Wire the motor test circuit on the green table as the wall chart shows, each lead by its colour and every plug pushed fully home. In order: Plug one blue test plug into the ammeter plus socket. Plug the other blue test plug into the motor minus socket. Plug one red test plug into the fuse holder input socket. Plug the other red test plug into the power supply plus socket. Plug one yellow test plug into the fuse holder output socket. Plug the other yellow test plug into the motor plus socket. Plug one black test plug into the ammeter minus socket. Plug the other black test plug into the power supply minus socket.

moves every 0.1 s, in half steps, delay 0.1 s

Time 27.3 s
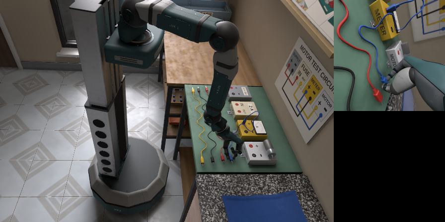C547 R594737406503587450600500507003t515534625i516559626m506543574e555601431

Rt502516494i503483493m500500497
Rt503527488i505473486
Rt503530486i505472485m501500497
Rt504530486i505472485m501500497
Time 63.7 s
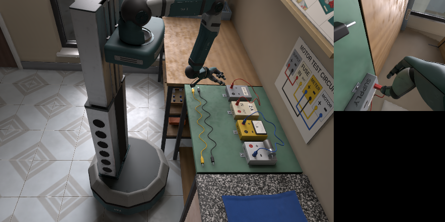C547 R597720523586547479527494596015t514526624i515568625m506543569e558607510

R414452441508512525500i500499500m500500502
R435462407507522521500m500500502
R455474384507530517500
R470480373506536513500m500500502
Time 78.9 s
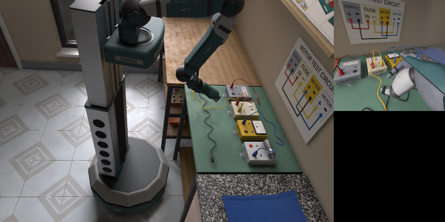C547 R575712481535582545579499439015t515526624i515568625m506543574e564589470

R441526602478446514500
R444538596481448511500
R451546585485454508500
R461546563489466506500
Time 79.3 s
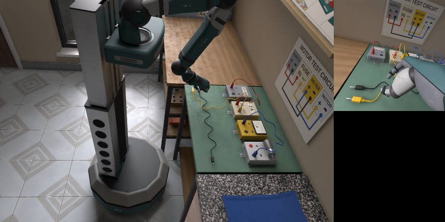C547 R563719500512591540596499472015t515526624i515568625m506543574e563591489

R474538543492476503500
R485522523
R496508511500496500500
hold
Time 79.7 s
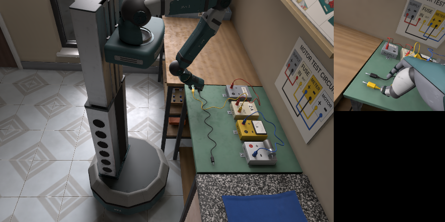C547 R558725507505593537599500486015t515526624i515568625m506543574e561597500

hold
hold
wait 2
R501514516502496500500
R501528534504492499500
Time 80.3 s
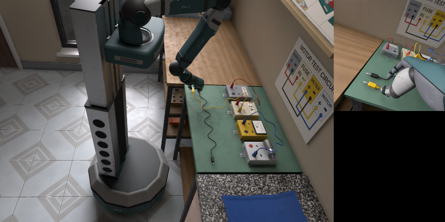C547 R558726508505593537599500486015t515526624i515568625m506543574e561597500

R503540542504492499500
R502544538504494499500
R500538524504496499500
R498528512
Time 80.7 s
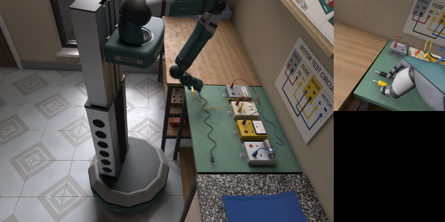C547 R558734516503591540600500491015t515526624i515568625m506543574e559604506

R499516504
hold
hold
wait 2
Rt500504500i500495500
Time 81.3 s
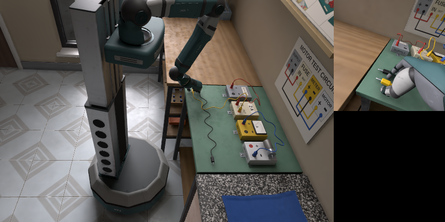C547 R558737517503591541600500492015t515526624i515568625m506543574e559609508

hold
Rt500504500i500495500
Rt500504500i500495500
Rt500504500i501495500
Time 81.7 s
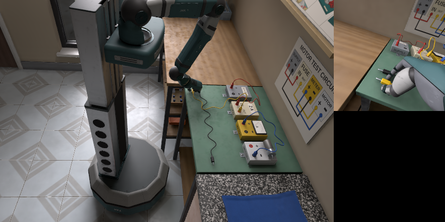C547 R558737517503591541600500492008t515530624i515563625m506543574e559609508

Ri501495500
Rt500504500i501495500
Rt500504500
Rt501510497i501490496m500500499
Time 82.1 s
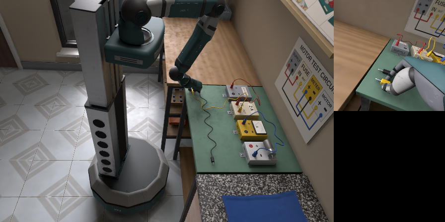C547 R558737517503591541600500492003t515533625i516558626m506543574e559609508

Rt502521492i503479490m500500497
Rt504529486i506471484
Ri506472486m500500497
Rt504529487i506472486m500500497
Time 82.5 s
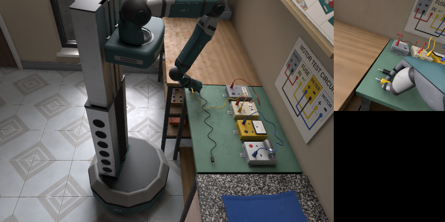C547 R558737517503591541600500492000t515535624i516556625m507543571e559609508

Rt503529487m500500497
Rm500500497
hold
Rm500500497
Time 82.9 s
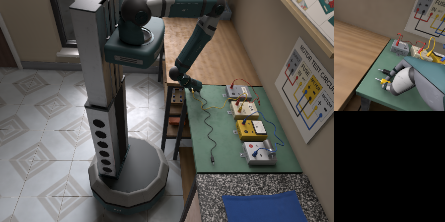C547 R558737517503591541600500492000t515535624i516556625m507544568e559609508

R502486498498498498500
R505464493493494493500
R513442478486490488500m500500497
R525428456479488481500
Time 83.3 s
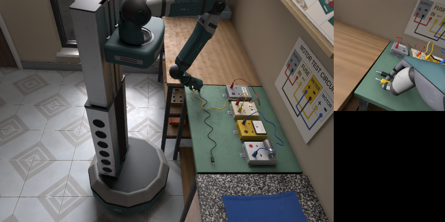C547 R559732515505592538600497495000t515535624i516556625m507544566e559605507

R540428433472490476500
R551438413467492473500m500501499
R557450402463494473500
R560460395460496476500
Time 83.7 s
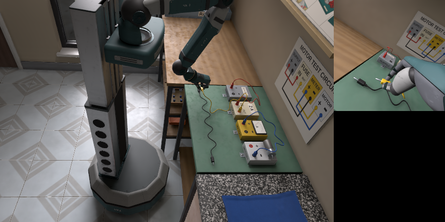C547 R568718500519596519598480504000t515535624i516556625m507544563e562593495

R562466393458498478500
R562472391456498481500
R564476391455496483500
R564480391453496485500
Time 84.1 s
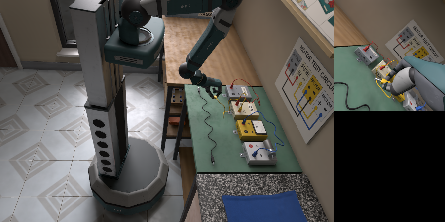C547 R582712478533594491594468515000t515535624i516556625m507545563e564587477

R563482389451496487500
R563486389449494488500
R565492388446494490500
R563496389446494492500
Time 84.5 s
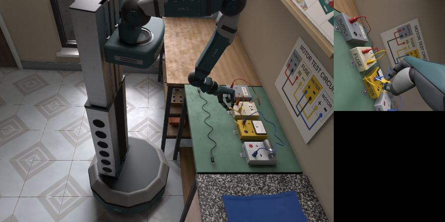C547 R597708451543580457590469532000t515535624i516556625m507545563e562585459

R566502390444494495500
R564510393445494497500
R561524401445494499500
R554540417449494500500
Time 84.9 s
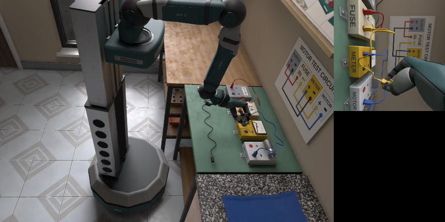C547 R610708431547559434588480544000t515535624i516556625m507545563e562590451

R540550443460494502500
R525552468472496502500
R512540488484496501500
R504522499
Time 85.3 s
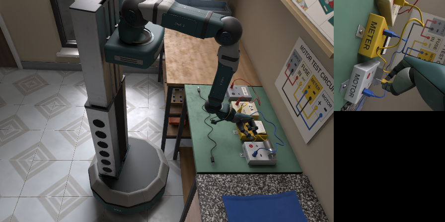C547 R617718419549540423586493551000t515535624i516556625m507545563e561607446

hold
hold
hold
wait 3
R500508500
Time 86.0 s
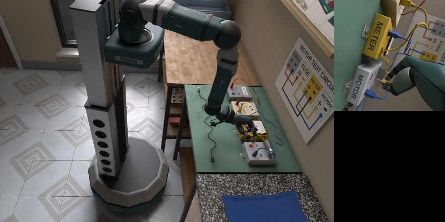C547 R618719420549540423586493551000t515535624i516556625m507545563e561608446

R500514500t505529487
R500516500
R500512500
R500508500
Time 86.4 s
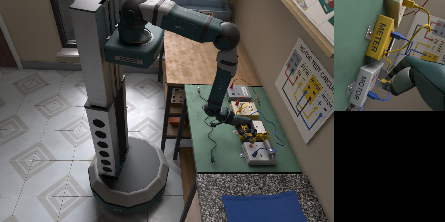C547 R618721420549540423586493551000t515535624i516556625m507545563e561610446

R500508500
R500508500
R500506500
hold
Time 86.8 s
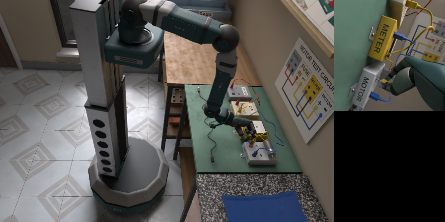C547 R617723420549540423586493551000t515535624i516556625m507545563e561612446

hold
R500500500
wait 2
R500508500
R500514500
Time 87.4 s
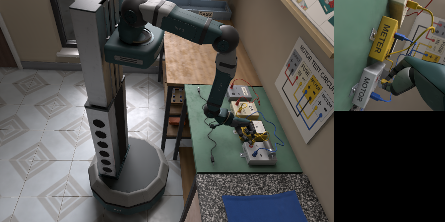C547 R617723420549540423586493551000t515535624i516556625m507545563e561612446

R500518500
R500520500
R500518500
R500522500
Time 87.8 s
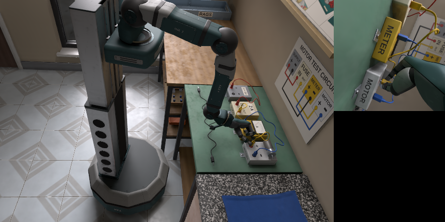C547 R618725420550539423586493551000t514535624i516556625m507545563e561615446

R500526500
R500528500
Rt508528488
hold
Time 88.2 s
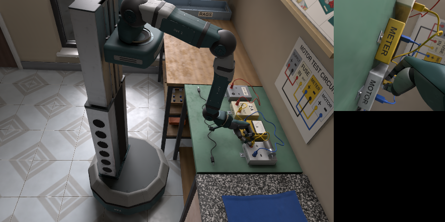C547 R617728420550539423586493551000t510536623i516556625m507545563e561618446

R502506500
R502498500
hold
hold
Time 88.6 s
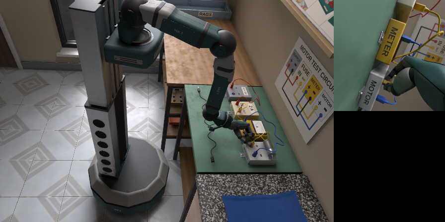C547 R617728420550540423586493551000t511536623i516556625m507545563e561617446

hold
R500500500500500500500
hold
hold
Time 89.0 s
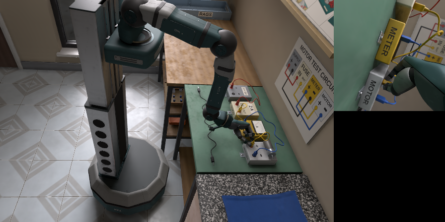C547 R617727420549540423586493551000t511535623i516556625m507545563e561617446

hold
R500500500
Rt506528487
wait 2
Rt504520492i504479491
Rt501506498i501494498
R500500502t500499500i500501500
R499498504t500497500i499503500
R488490514500498502500t501496500i500506500m500500501
R476480526500496502500t503492500i499510500m500499505
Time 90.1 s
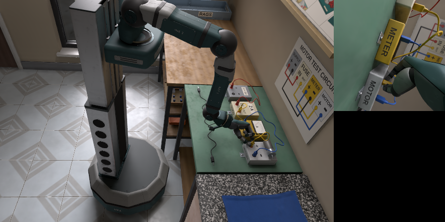C547 R617727420550540423585493551004t511532624i516558625m507545563e561616446

R457468537505498503500t503494501m500499504
R439456538511500504500t503496501i500505500m499499507
R417448523522508511500i500501500
R401446501529516516500m500500505
